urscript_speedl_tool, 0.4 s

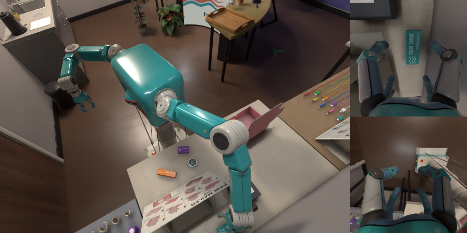R -677 807 684, 0 100 0, 99 0 -14, 57, tips 0 -35 123, 35 0 123, 0 35 123, -35 0 123. L 158 911 34, 2 100 -6, 94 -4 -34, 104, tips 0 59 123, 59 0 123, 0 -59 123, -59 0 123. Base. Camera 1035, -9 82 56, 99 11 0

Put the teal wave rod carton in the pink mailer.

speedl(in_tool([0.000, 0.000, 0.000, 0.00, 0.00, 0.00]), a=5) # right
rq_move(140) # right
set_thumb([0.000, 0.000, 0.000]) # right
set_index([0.000, 0.000, 0.000]) # right
set_middle([0.000, 0.000, 0.000]) # right
set_ring([0.000, 0.000, 0.000]) # right
speedl(in_tool([-0.022, -0.002, 0.061, 0.00, 0.00, 0.07]), a=5) # left
rq_move(44) # left
set_thumb([0.000, 0.000, 0.000]) # left
set_index([0.000, 0.000, 0.000]) # left
set_middle([0.000, 0.000, 0.000]) # left
set_ring([0.000, 0.000, 0.000]) # left
set_base([0.000, 0.000, 0.000])
